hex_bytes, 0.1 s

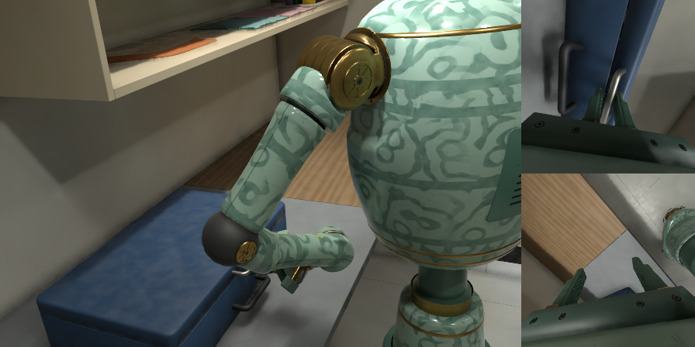R 351 426 1360, -24 93 28, 49 37 -79, 80. L -79 633 965, -85 37 38, -34 -93 14, 20. Base. Camera 748, -3 39 92, 100 9 0

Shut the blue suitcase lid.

8008008008008008004607FD805800800800800C61800800800
